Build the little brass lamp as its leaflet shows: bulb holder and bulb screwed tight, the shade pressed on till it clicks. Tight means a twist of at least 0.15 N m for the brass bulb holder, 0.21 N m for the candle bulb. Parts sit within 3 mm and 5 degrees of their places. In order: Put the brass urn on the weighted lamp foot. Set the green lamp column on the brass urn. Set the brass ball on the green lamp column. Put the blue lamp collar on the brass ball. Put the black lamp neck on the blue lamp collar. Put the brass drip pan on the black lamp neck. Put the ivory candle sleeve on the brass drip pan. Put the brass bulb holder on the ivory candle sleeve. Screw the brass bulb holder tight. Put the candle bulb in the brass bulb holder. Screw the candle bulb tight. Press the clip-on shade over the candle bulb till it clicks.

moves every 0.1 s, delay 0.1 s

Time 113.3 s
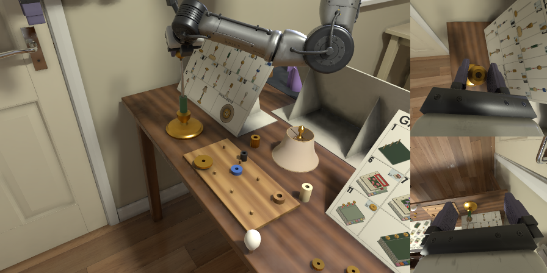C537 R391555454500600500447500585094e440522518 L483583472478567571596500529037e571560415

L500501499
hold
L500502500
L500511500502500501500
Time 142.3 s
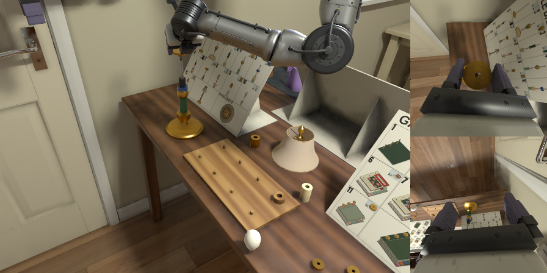C537 R391555454500600500447500585094e440522518 L483581472479567571596500529055e569559411

L500505500
L500506500
L500504500
L500502500
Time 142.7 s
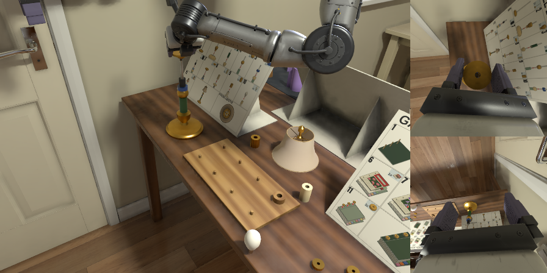C537 R391555454500600500447500585094e440522518 L483583472479567571596500529055e569559411

hold
hold
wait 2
L500513500
L500526500
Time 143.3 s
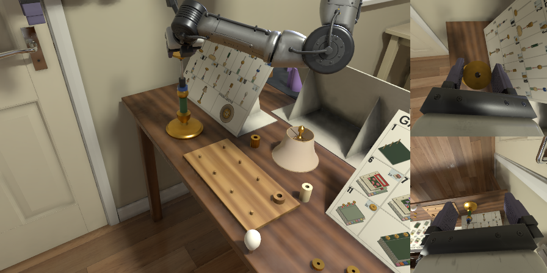C537 R391555454500600500447500585094e440522518 L483583472479567571596500529055e569559411

L500535500
L500535500
L500527500
L500516500
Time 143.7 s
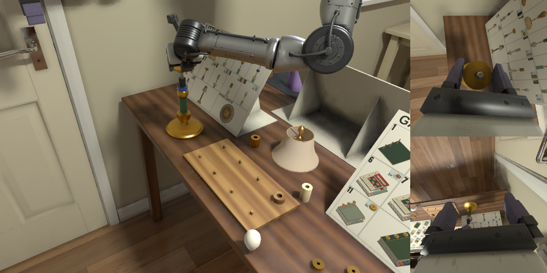C537 R391555454500600500447500585094e440522518 L483596472479567571596500529055e570560413

L500507500
hold
hold
L500501500500499500514
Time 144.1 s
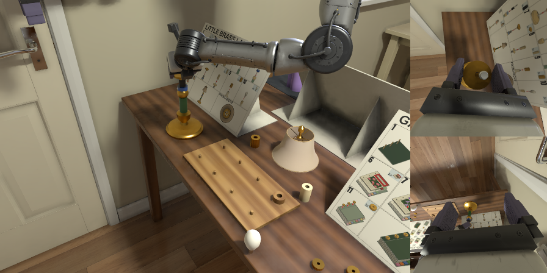C537 R391555454500600500447500585094e440522518 L483600472479567571596500529055e570560414

L500501500500500500512
L501501500500500500500
hold
hold
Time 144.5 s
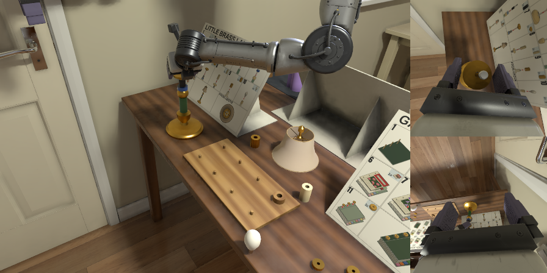C537 R391555454500600500447500585094e440522518 L483600472479567571596500529068e570560414

L499499500
L501498493
L505495482e506496484
L511495470500501500500
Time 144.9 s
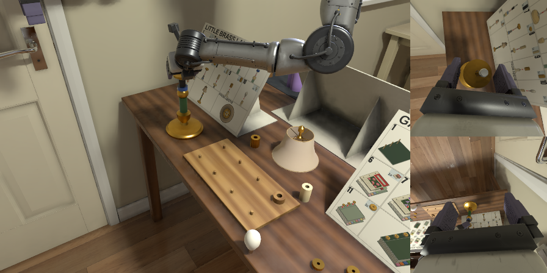C537 R390555454500600500447500585094e440522518 L484600471478567571596500529067e571560414

L516496462500502500500
L523501461500505500500
L533509463500510500500
L539514465500513500500
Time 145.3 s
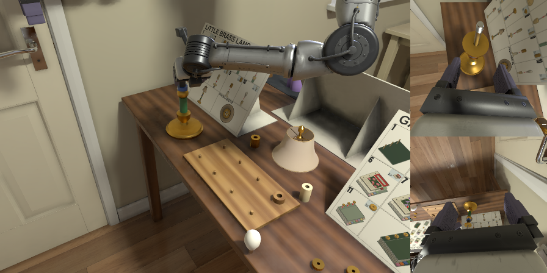C537 R391555454500600500447500585094e440522518 L492599456482567572597500524067e577557403

L541516466500513500500
L541516467500513500500
L542517467500514499500
L542517466500514499500
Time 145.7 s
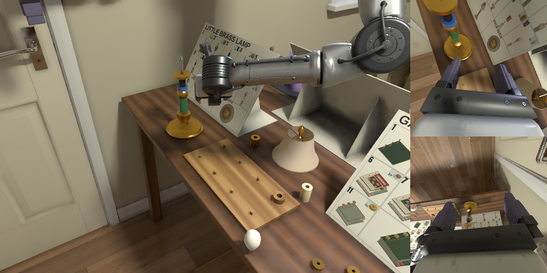C537 R391555454500600500447500585094e440522518 L509606442496567574600501505067e587552393

L541516466500514500500
L541516466500514500500
L541517466500514500500
L541517466500514500500
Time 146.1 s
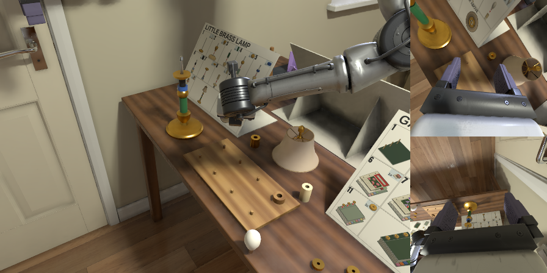C537 R391555454500600500447500585094e440522518 L526612428511567573599500485067e594546385

L541516466500514499500
L541516466500514499500
L541516466500514500500
L542516466500514500500
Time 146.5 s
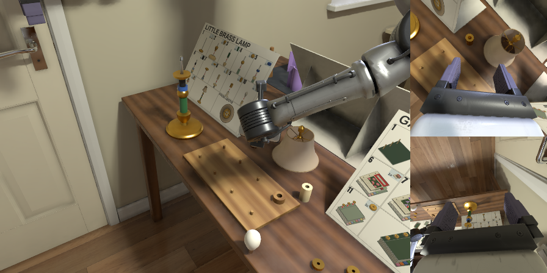C537 R391555454500600500447500585094e440522518 L544619414526567570594500465067e598542380

L542516465500513500500
L541516465499513500500
L541517465499514500500
L535519470500513499500
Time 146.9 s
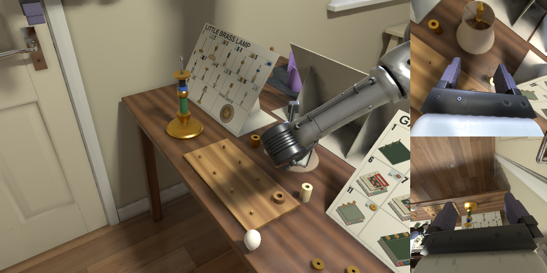C537 R391555454500600500447500585094e440522518 L561626399538567564585501448067e601538377

L526522478500509499500
L515522488499505500500
L506517495
L501510498500501500500
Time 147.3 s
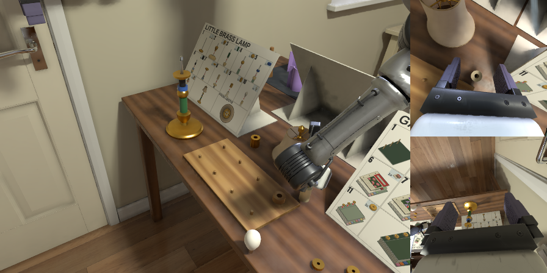C537 R391555454500600500447500585094e440522518 L571635391546567559579500439067e599539377

hold
L500502500
hold
hold
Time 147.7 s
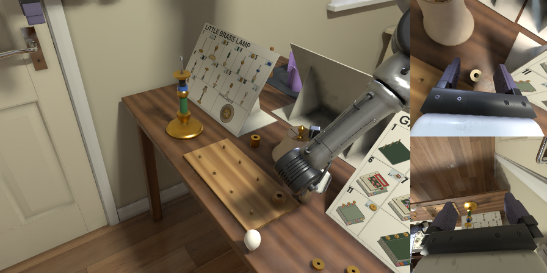C537 R391555454500600500447500585094e440522518 L571637391546566559579500438067e597541379

hold
L500511500499500500470
L500523500
L499528501500500500500
L499525500
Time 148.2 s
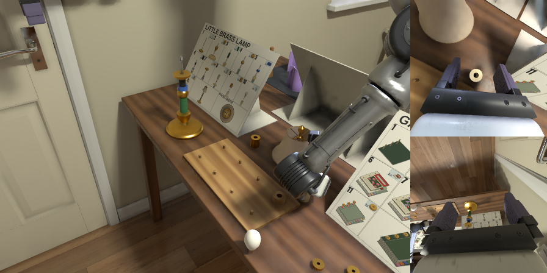C537 R391555454500600500447500585094e440522518 L571641391546567559579500438067e594543381

L500515499
hold
hold
hold
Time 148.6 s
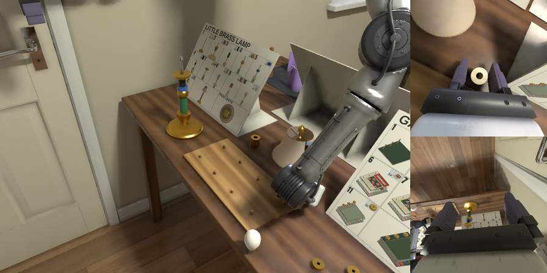C537 R391555454500600500447500585094e440522518 L571648391546567559579500438038e587548385

hold
hold
hold
L500500500500500500483
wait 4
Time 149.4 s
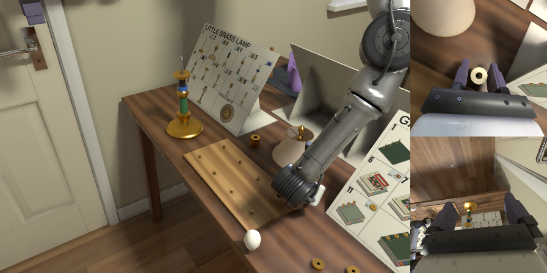C537 R391555454500600500447500585094e440522518 L571648391546567558579500438037e587547385

hold
hold
hold
L500493500500500500491
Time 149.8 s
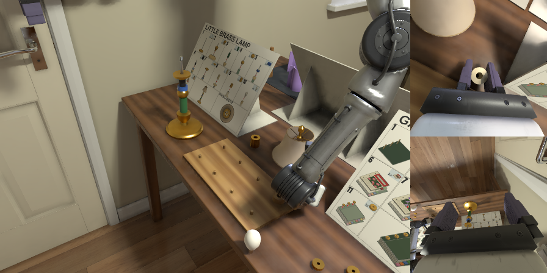C537 R391555454500600500447500585094e440522518 L571648391546567558579500438026e587547385

L500480500
L500466500500499500500e529478477
L499456501500498500500
L490455510501496500500
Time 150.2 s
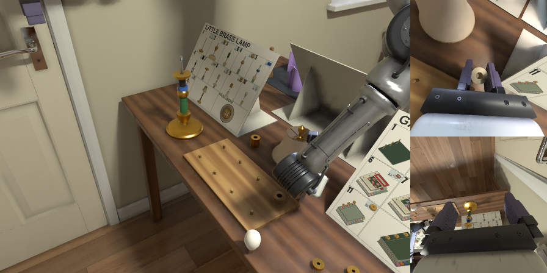C537 R391555454500600500447500585094e440522518 L571638391546567558579500439026e594543380

L477461523501495500500
L466468534501494500500
L462472537501494500500
L462474536501494500500
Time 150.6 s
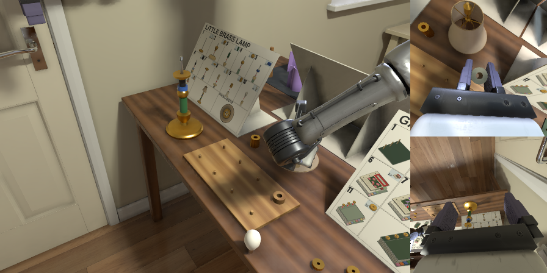C537 R391555454500600500447500585094e440522518 L561623401541567561583500444026e602536375

L462474536501495500500
L462474537500495500500
L462474537500495500500
L462474537501495500500
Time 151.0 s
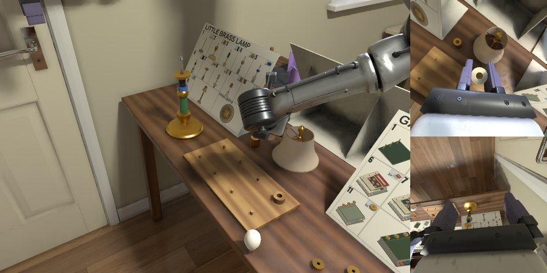C537 R391555454500600500447500585094e440522518 L545612416537567564587500451026e599538376

L462474537501495500500
L462474536500494500500
L462474536500494500500
L463473536500495500500
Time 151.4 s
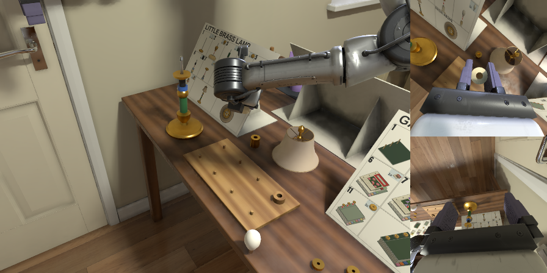C537 R391555454500600500447500585094e440522518 L529601431531567567591500458026e591543380

L463473536501495500500
L463472536501495500500
L463471535500495500500
L464470534500495500500
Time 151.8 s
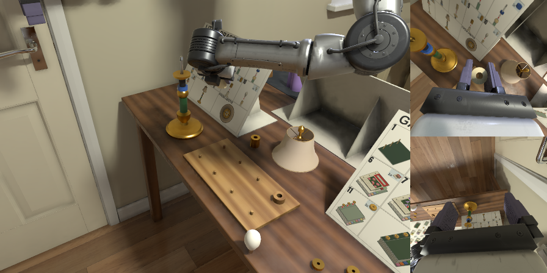C537 R391555454500600500447500585094e440522518 L513589446527567569593500464026e580549386

L464470534500495500500
L465472534500495500500
L466476533500495500500
L468483530500495501500
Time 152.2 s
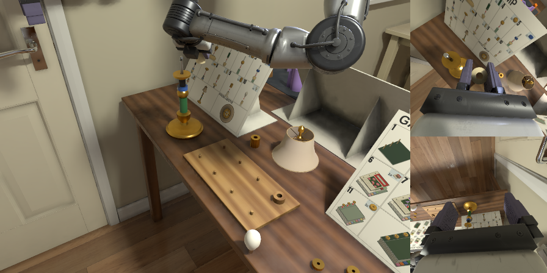C537 R391555454500600500447500585094e440522518 L499577460522567571596499471026e565552394

L472491527500496501500
L477499523501497500500
L481507518500497500500
L487511512
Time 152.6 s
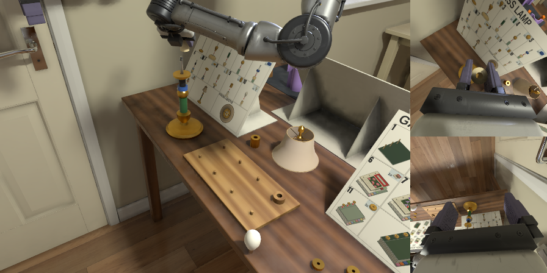C537 R391555454500600500447500585094e440522518 L487575470518567572597500476026e554553402

L494511506
L499509501
L500506500
L500503500
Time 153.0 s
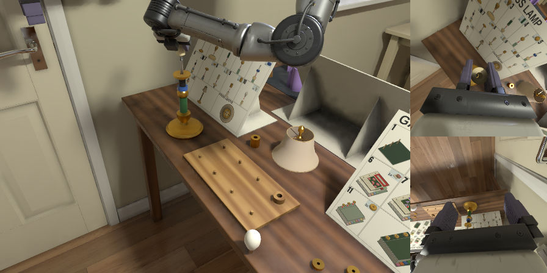C537 R391555454500600500447500585094e440522518 L485579472517567572597500477026e551554406

hold
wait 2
L500501500501500500507
L500502500
L500505500500500500500
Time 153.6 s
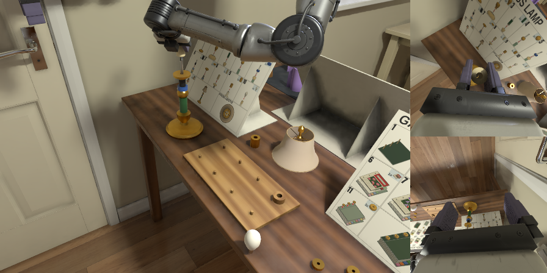C537 R391555454500600500447500585094e440522518 L485579473517567572597500477026e551554406

L500507500
hold
hold
L500500500
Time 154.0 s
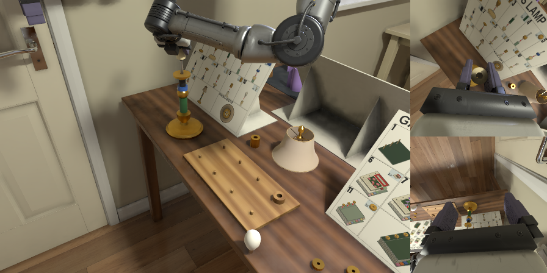C537 R391555454500600500447500585094e440522518 L485581473517567572597500477026e552554406

hold
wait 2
L500510500
L500521500
L501527500
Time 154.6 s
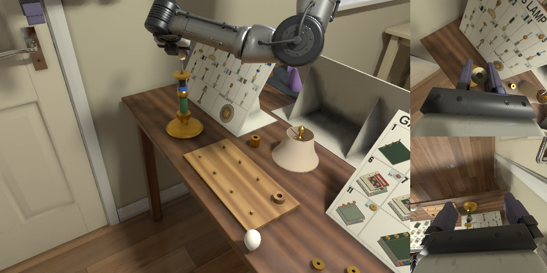C537 R391555454500600500447500585094e440522518 L485583473517567572597500477026e552554407

L500526500
L500521500
L500513500
L500506500
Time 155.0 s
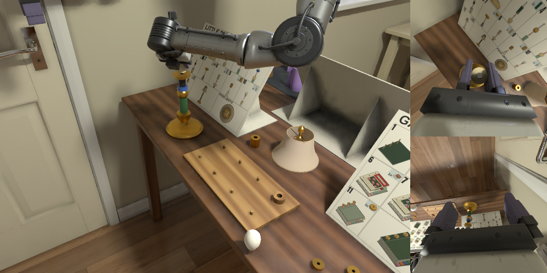C537 R391555454500600500447500585094e440522518 L485593473517567573597500477026e553555409

hold
hold
L500501500500500500517
hold
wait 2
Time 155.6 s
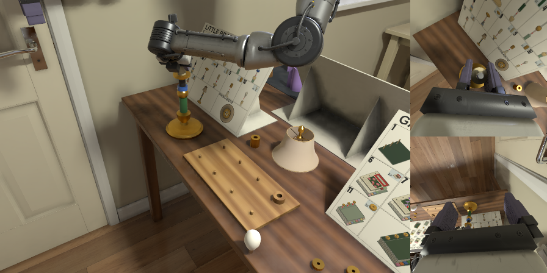C537 R391555454500600500447500585094e440522518 L485594473517567573597500477026e553555409

hold
hold
L498498493
L495495481
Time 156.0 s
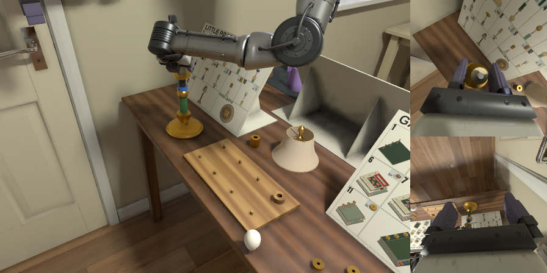C537 R391555454500600500447500585094e440522518 L485595473517567573597500477043e553556409

L493489469499501500500
L493481465497504501500
L496476472494508502500
L503475485491512503500
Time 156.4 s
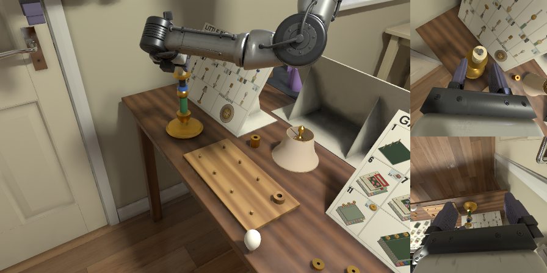C537 R391555454500600500447500585094e440522518 L482589460519569570596500474043e551553403

L514487494490515504500
L525507495490516504500
L532523493490516504500
L535529493490516505500e514499488
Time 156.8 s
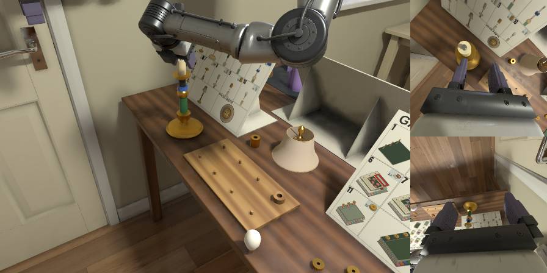C537 R391555454500600500447500585094e440522518 L489587457528579554589500454043e550550397

L535531492490516507500
L535532492491516507500
L534531493491516507500
L534531493491515508500
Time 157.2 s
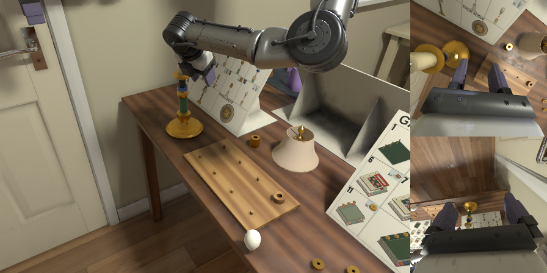C537 R391555454500600500447500585094e440522518 L504600454530588536576500435043e556550393

L533531492492515509500
L534531492493516509500
L533530493493516509500
L533530493494515509500
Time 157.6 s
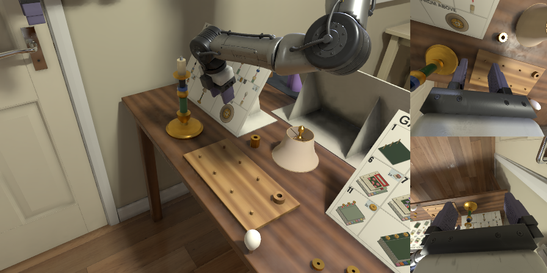C537 R391555454500600500447500585094e440522518 L518613451525595519559500419043e565550390

L533531493494515510500
L533531493494516510500
L532530494495516511500
L532530494496516511500e520498496
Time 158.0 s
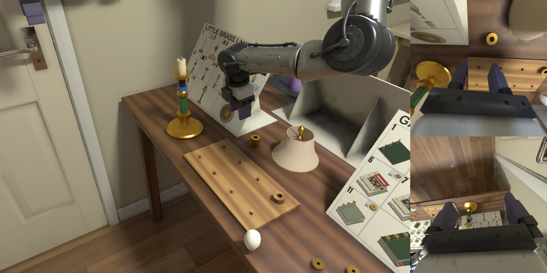C537 R391555454500600500447500585094e440522518 L532626448514599506539500408043e574550389

L529530494497514510500e517499498
L523532496498511508500e513501503
L515528498499507505500
L506520499
